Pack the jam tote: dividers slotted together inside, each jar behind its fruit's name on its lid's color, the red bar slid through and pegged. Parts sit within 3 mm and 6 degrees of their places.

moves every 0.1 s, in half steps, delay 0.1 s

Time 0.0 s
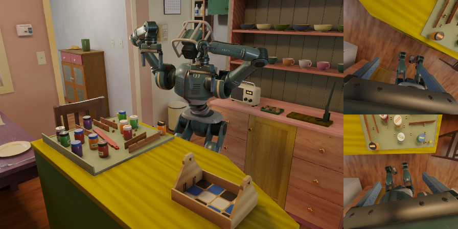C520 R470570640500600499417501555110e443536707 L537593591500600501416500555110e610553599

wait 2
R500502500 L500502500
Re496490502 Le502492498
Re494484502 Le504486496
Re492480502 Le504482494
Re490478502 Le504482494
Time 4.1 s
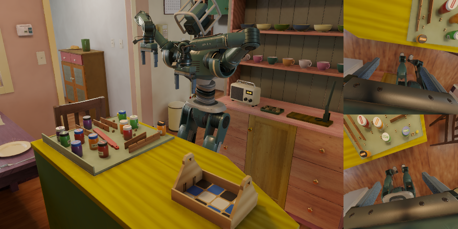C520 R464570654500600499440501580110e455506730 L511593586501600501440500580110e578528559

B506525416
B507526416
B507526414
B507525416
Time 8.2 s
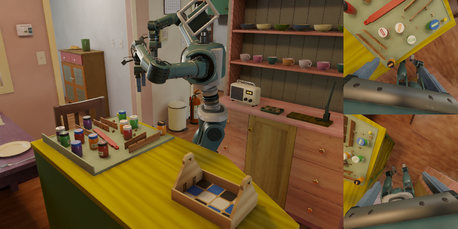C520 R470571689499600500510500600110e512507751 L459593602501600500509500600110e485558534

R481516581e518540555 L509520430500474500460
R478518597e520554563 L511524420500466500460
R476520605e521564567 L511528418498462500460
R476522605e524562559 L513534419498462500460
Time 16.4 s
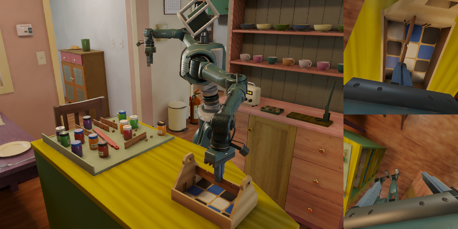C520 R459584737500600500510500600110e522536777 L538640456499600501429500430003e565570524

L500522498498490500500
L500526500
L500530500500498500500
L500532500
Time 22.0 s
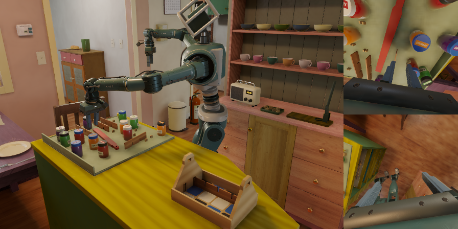C520 R459584737500600500510500599110e522536777 L396632572485598514431500428030e477570542

L449534574
L460540556
L479536531e481510539
L492526512
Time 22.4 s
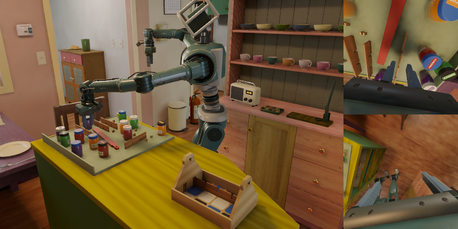C520 R459584737500600500510500599110e522536777 L385640587485598515430500428030e465575559

L498514500
hold
hold
L500500500
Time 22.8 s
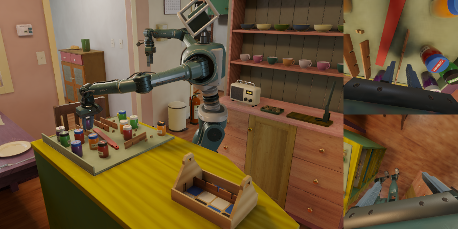C520 R459584737500600500510500600110e522536777 L385642587485598515430500428030e465575560

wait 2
L500508500500498500496
L500518500502496500500
L500528500
L500534500500498500490
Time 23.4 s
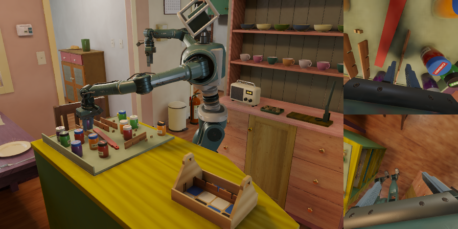C520 R459584737500600500510500599110e522536777 L385645587485598515432501427026e465577560

L500532500
L500524500
hold
hold
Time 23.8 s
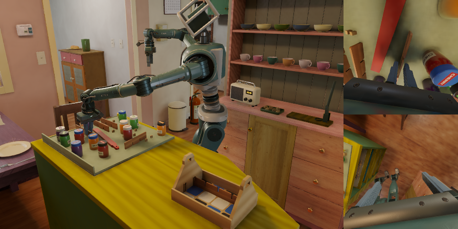C520 R459584737500600500510500599110e522536777 L385650587485598515432500427016e465579562

L500500500
L500500500500500500484
hold
hold
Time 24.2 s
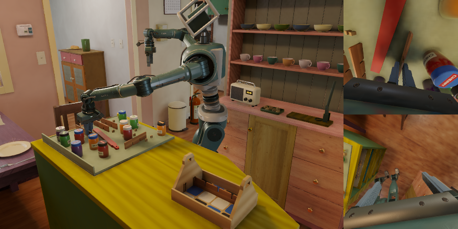C520 R459584737500600500510500599110e522536777 L385650587485598515432500427006e465579562

hold
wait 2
L500490500
L500476498
L500452496500502500500
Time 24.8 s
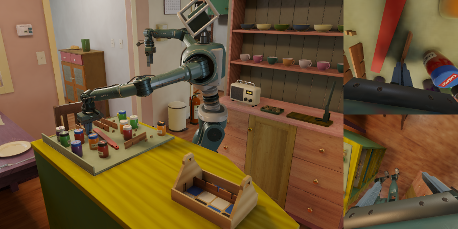C520 R459584737500600500510500599110e522536777 L385649587485598515432500427003e465579562

L504432494500504500500
L509410484500510500500
L521404469500518500500e516452457
L532410451502528500500
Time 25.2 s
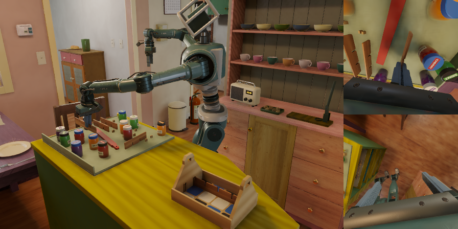C520 R459584737500600500510500599110e522536777 L386634585485598515428500430003e467571555

L542428434502534500500
L547452424500538500500
L551470422500540498500
L553482418500540498500
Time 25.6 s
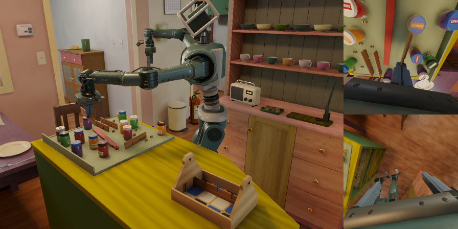C520 R459584737500600500510500600110e522536777 L394621573488598518415500447003e474566545

L555490418500538500500
L557494418500538500500
L557496416500540500500
L557496418500540498500e543492466
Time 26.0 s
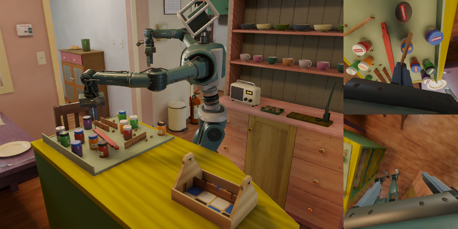C520 R459584737500600500510500599110e522536777 L406618556494598521404500473003e484566535

L559496418500540498500
L559494420500540500500
L561494420500538500500
L563494422500538500500
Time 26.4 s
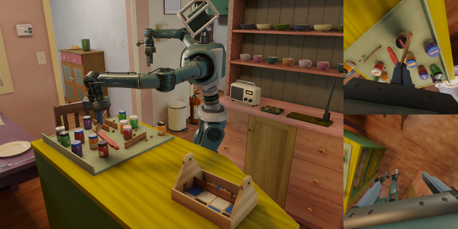C520 R459584737500600500510500599110e522536777 L418617539500598522400500501003e493565529

L565494421500540500500
L565494423498540500500
L567494425498540500500
L569494427500540498500
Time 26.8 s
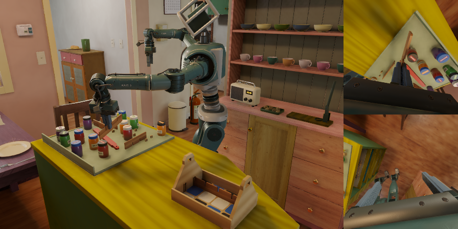C520 R459584737500600500510500599110e522536777 L433616520506598520405499532003e504565523

L569494427500540498500
L571494425500538500500
L573494427500538500500
L573494429500540500500
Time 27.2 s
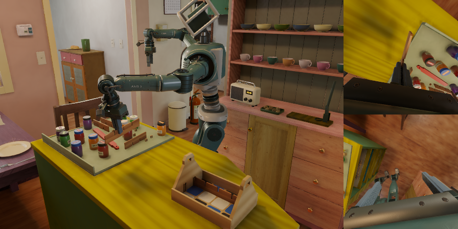C520 R459584737500600500510500599110e522536777 L446615507511598518416499555003e511564520

L573494431500540500500
L575494431500540498500
L576492433500540500500
L576492437500540500500
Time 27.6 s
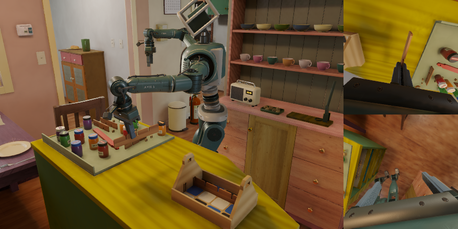C520 R459584737500600500510500599110e522536777 L463613491516598514438499578003e522564518

L578494437498538500500
L580496437498538500500
L580494439500540500500e542504496
L582494441500540498500e540506496
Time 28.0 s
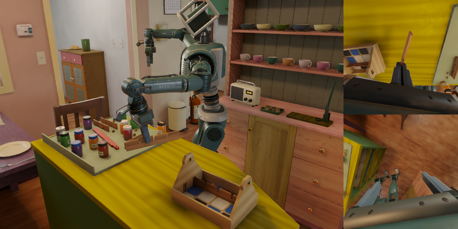C520 R459584737500600500510500599110e522536777 L480612477519598508462500592003e531563517

L582494443500540498500e538502497
L582494443500540500500e542498500
L582496443500538500500e538500501
L582502443500538500500
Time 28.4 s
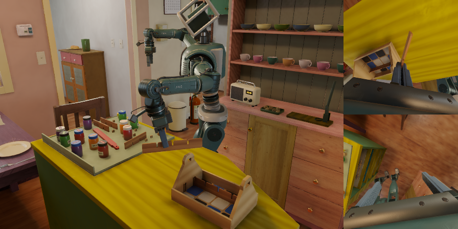C520 R459584737500600500510500600110e522536777 L497611465520598502490500599003e539564517

L582508445500540500500
L580522447500540500500
L578538447498538500500
L564564454498534500500
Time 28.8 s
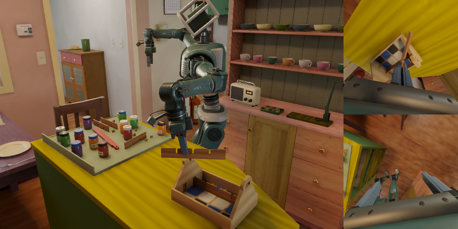C520 R459584737500600500510500599110e522536777 L512613455520598498514499599003e544563518

L551582464500528500500
L529584477500518500500
L514574487498510500500
L504554496
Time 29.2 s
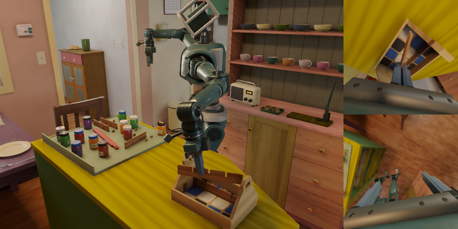C520 R459584737500600500510500599110e522536777 L523631447519598493534500594003e545567518

L502534500500502500500
L500516500
hold
hold
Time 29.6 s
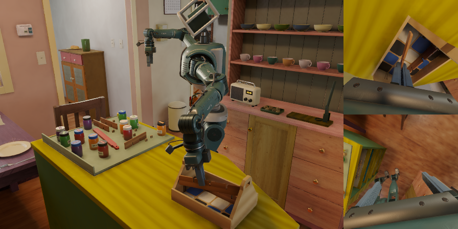C520 R459584737500600500510500599110e522536777 L523637447519598493535500593003e544568518

hold
hold
L500502502500504500500
L500504504500508500500
L502506504500516500500
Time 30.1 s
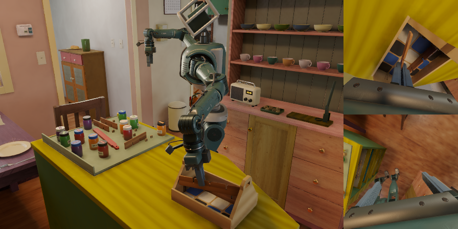C520 R459584737500600500510500599110e522536777 L523637447519598492538500593003e545568518

L502508504500522500500
L504510504500530500500
L504510506500534500500
L504508506500534500500
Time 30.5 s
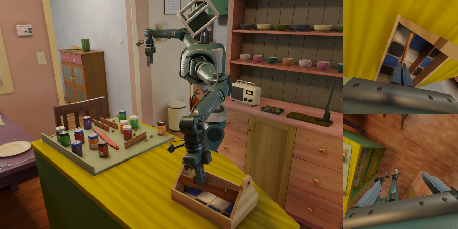C520 R459584737500600500510500600110e522536777 L524639448517598489556500583003e550568519

L502508506502528500500
L500514504502518500500e510512504
L500522504500510500500
L500528502
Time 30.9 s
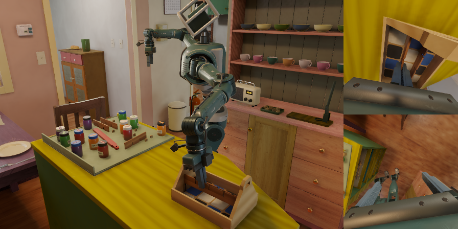C520 R459584737500600500510500599110e522536777 L524642450515598487567500574003e553570519

L500530500
L500532500
L500532500
L500526500
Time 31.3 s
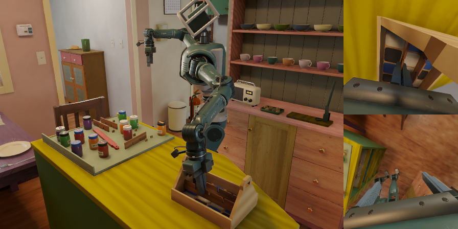C520 R459584737500600500510500600110e522536777 L524649450515598487568500574003e551572519

L500516500
L500508500
hold
hold
L498502500500500500513
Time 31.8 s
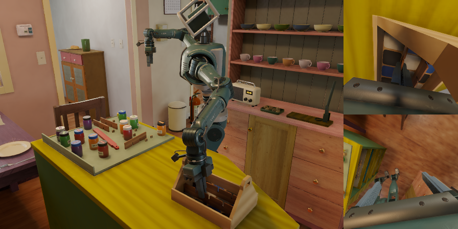C520 R459584737500600500510500599110e522536777 L524651450515598487567500574003e550573519

hold
hold
hold
hold
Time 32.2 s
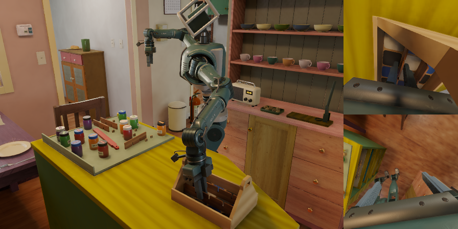C520 R459584737500600500510500599110e522536777 L524651450515598487567500574016e550573519

hold
hold
hold
hold
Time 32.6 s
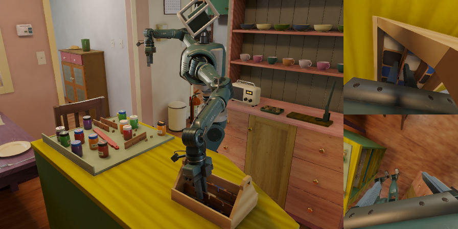C520 R459584737500600500510500599110e522536777 L524651450515598487567500574016e550573519

hold
L502490500
L502476500
L502456500
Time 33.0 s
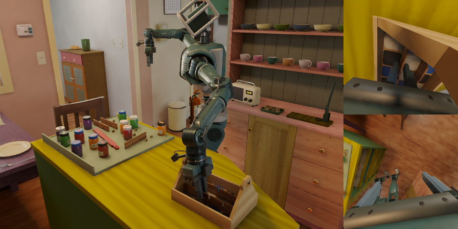C520 R459584737500600500510500599110e522536777 L524651450515598487567500574016e551572519

L500436500500500500514
L496414504
L490400510
L479398519502500502500
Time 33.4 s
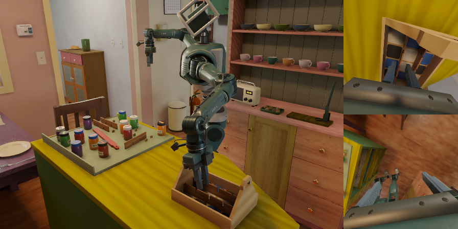C520 R459584737500600500510500599110e522536777 L524635450515598486568500574030e556566520

L465406529
L446424542502500502500
L430446555502500502500
L416472563e488502496
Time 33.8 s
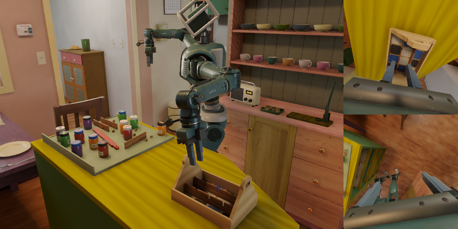C520 R459584737500600500510500599110e522536777 L517618456514598487568500574030e557562521

L413492567504500502500
L413506569504500504500
L415512569
L415514571502502504500
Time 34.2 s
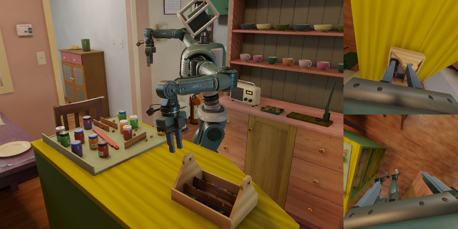C520 R459584737500600500510500599110e522536777 L500615469512599489568500573030e554563519

L417516571
L417516573504500502500
L419516575504500502500
L419516579504502504500
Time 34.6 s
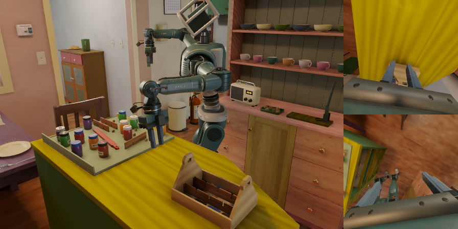C520 R459584737500600500510500599110e522536777 L482618484511599490568500573030e546563518

L423516579
L425516581502500504500
L427516583502500504500
L429516585
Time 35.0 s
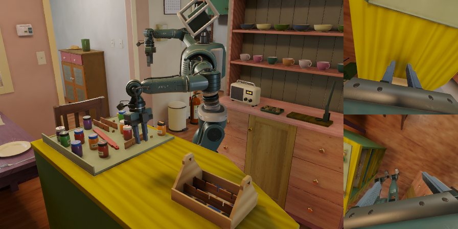C520 R459584737500600500510500599110e522536777 L464622503508599492569500573030e533563517

L431516587504502504500
L431516589
L435516587
L435518591502500504500
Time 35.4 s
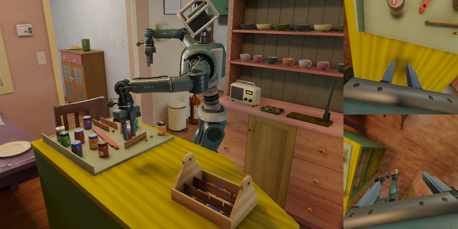C520 R459584737500600500510500599110e522536777 L452625519507600494569500572030e523564518

L437518592504500504500
L440516594504500504500e431504521
L442514594e429500525
L446514594502502504500
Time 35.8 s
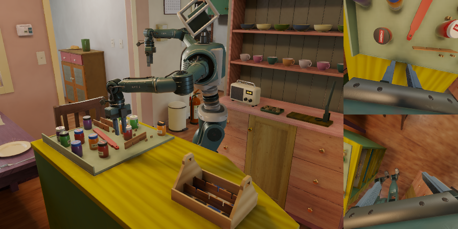C520 R459584737500600500510500600110e522536777 L437629541505600496569500572030e504566523

L448514598
L448514600504500504500
L450514598
L452514600504500502500
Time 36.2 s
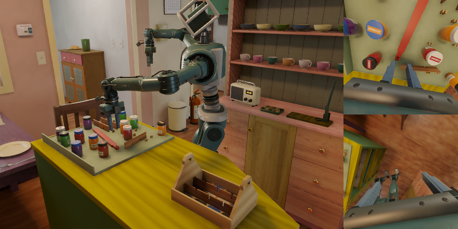C520 R459584737500600500510500599110e522536777 L428631558503600497570500572030e493567528

L454512602502502502500e432506555
L456512602502502504500e438506556
L456512602502500504500e442508560
L456516602504500502500e444510566
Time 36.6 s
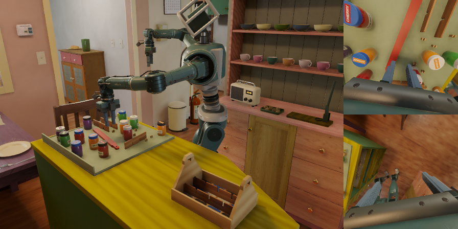C520 R459584737500600500510500600110e522536777 L417634582501600499570500571030e476570543

L458520598502500502500
L463522583
L473524567
L483524539
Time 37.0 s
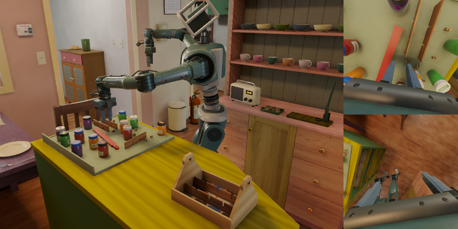C520 R459584737500600500510500599110e522536777 L409638599500600500570500571030e468572554

L493520516
L498512502
L500506502
hold
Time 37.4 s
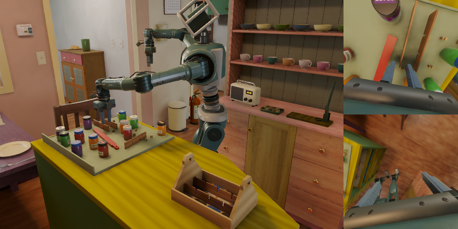C520 R459584737500600500510500600110e522536777 L407642604500600500570500571030e465574559

hold
hold
L500508498502500500496
L500518498
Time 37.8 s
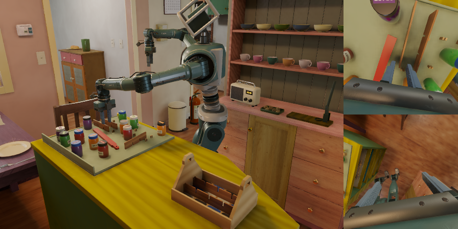C520 R459584737500600500510500599110e522536777 L407642604500600500570500571028e465574559

L502528498
L500532500500500500490
L500532500
L500524500
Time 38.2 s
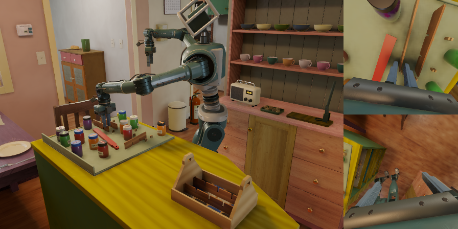C520 R459584737500600500510500599110e522536777 L407649604500600501570499571016e466578560

hold
L500504500
hold
L500500500500500500484
hold
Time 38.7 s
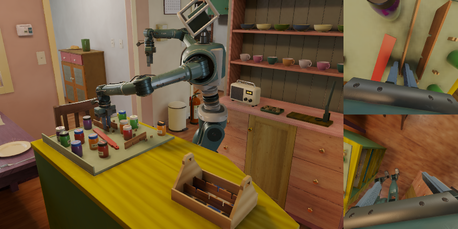C520 R459584737500600500510500599110e522536777 L407650604500600501570499572016e466579560

hold
hold
hold
hold
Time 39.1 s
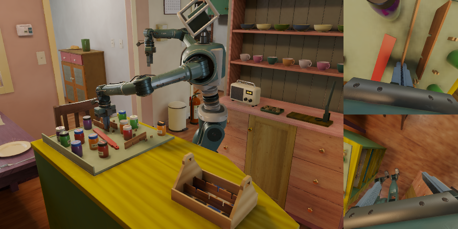C520 R459584737500600500510500599110e522536777 L407650604500600501570499571003e466579560

L500490500
L500478500
L502454498e500472490
L504434492500498500500
L511418478500494500500
